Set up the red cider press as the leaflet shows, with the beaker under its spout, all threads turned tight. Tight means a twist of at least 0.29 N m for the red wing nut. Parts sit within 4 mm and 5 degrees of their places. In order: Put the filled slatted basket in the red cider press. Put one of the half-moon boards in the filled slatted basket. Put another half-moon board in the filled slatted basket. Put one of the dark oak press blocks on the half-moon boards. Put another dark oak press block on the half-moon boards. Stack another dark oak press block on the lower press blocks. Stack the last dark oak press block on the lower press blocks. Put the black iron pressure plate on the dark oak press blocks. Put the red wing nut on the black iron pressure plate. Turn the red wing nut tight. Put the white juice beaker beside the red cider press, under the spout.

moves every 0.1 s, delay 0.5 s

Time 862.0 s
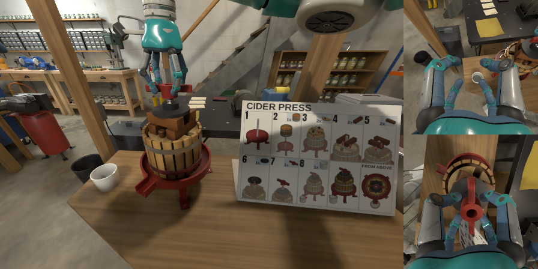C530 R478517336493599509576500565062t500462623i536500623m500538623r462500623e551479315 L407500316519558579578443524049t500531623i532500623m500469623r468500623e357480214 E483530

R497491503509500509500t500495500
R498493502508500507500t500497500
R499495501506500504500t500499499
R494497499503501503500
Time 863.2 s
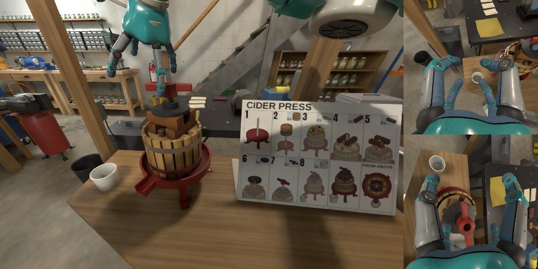C530 R462509339465585540576500565126t500428623i573500623m500573623r427500623e551480315 L407500316519558579578443524049t500531623i532500623m500469623r468500623e357480214 E483530

R540500511r502500501
R540500494
R533499476
R520499463e525503501
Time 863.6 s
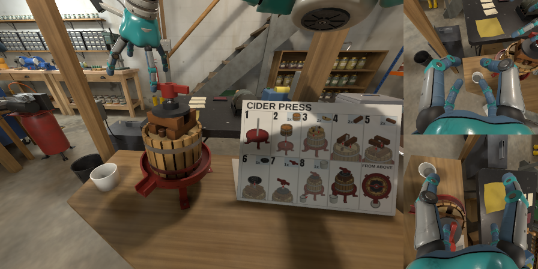C530 R461509354465585540575500566126t500428623i573500623m500573623r426500622e548478315 L407500316519558579578443524049t500531623i532500623m500469623r468500623e357480214 E483530

R502499458
R485500461r497500499
R469500472
R460499487r496500499
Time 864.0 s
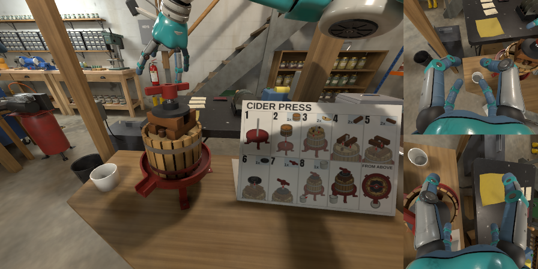C530 R477510353465585540575500566126t500428623i573500623m500573623r430500624e564481317 L407500316519558579578443524049t500531623i532500623m500469623r468500623e357480214 E483530

R460498505
R467499521500499501500
R481499534r503500501
R498499540r504500501
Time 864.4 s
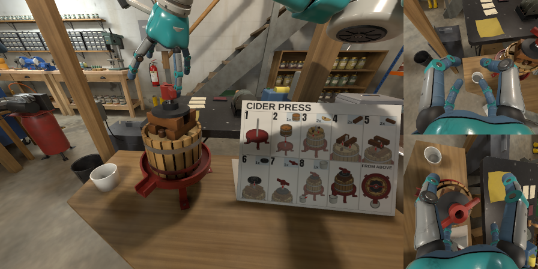C530 R471510337465585540575500566126t500428623i573500623m500573623r428500623e560482316 L407500316519558579578443524049t500531623i532500623m500469623r468500623e357480214 E483530

R516499537r505500502e510497503
R531499527r505500502e525497507
R540499511r504500501e537504507
R541500494r503500501e541508505
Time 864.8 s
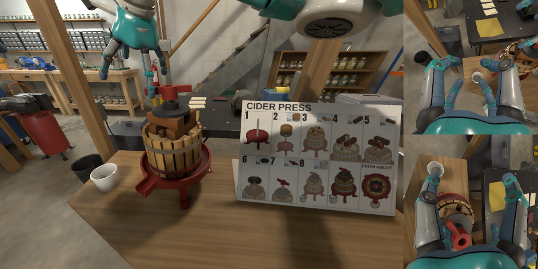C530 R458510345464585539575501567126t500428623i573500623m500573623r423500622e547480314 L407500316519558579578443524049t500531623i532500623m500469623r468500623e357480214 E483530

R533499476e536506503
R520499464
R502500459r496500498
R486499461r495500498
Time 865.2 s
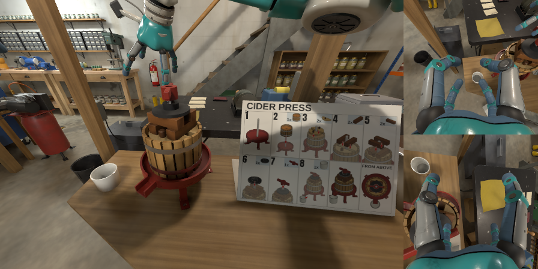C530 R469511357464585539575501566126t500428623i573500623m500573623r429500624e556480316 L407500316519558579578443524049t500531623i532500623m500469623r468500623e357480214 E483530

R470499471r495500498
R460499486r495500498
R460499505500499500500
R467499521
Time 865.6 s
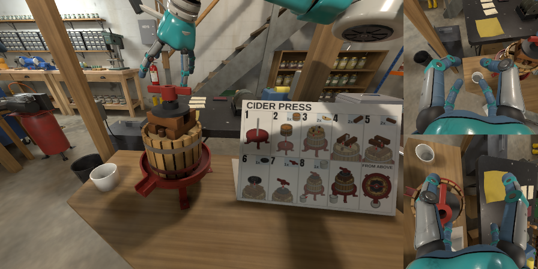C530 R477511342464584540575501567126t500428623i573500623m500573623r431500624e566482317 L407500316519558579578443524049t500531623i532500623m500469623r468500623e357480214 E483530

R481499534500500500500r502500501e479491496
R497499539
R516499537r505500502
R530499527r505500502
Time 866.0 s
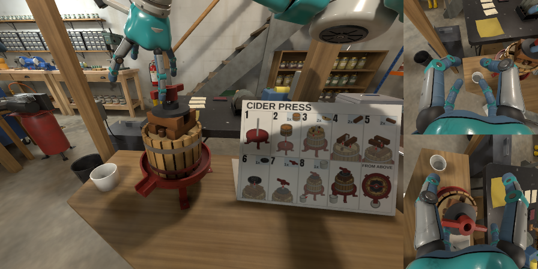C530 R463511338464585539574501567126t500428623i573500623m500573623r424500622e552482315 L407500316519558579578443524049t500531623i532500623m500469623r468500623e357480214 E483530

R540499512r505500502
R541500494r503500502
R534500477e539505503
R521499464500499500500
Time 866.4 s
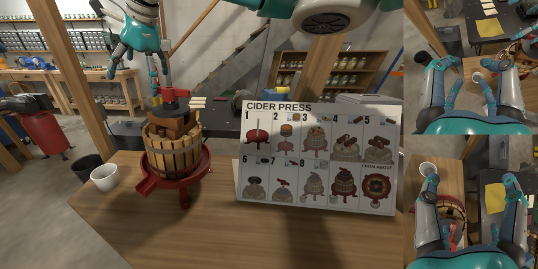C530 R460511354464585539574501567126t500428623i573500623m500573623r424500622e548479315 L407500316519558579578443524049t500531623i532500623m500469623r468500623e358480214 E483530

R502499458r497500499
R485500461r495500498
R470499472r495500498
R461498486r495500498
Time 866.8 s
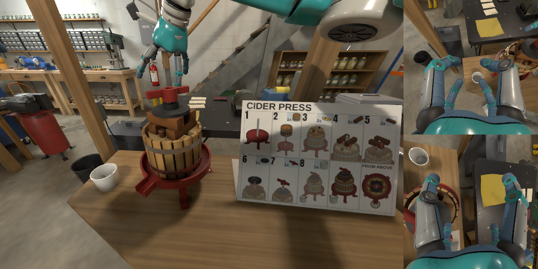C530 R477511350464584539574501567126t500428623i573500623m500573623r432500625e564482316 L407500316519558579578443524049t500531623i532500623m500469623r468500623e357480214 E483530

R460499505
R466499521
R481499533r502500501e480492496
R497499539r504500501e494493499
